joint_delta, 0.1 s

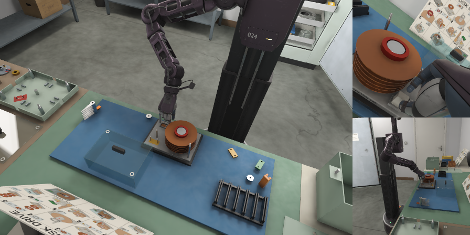R joints 21 70 -63 118 13 -43 78, 395 -241 80, 2 15 -99, 100 -2 2, 8, tips 12 24 104, 13 55 106, 6 36 58, -9 34 52, -18 33 47. Torso joints 826. Base. Camera 987 -20 799, -63 -22 -74, -37 93 5

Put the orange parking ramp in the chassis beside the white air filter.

R529537512556555467482501t500500500i500500500m500500501r500500502l501499502 B500500500
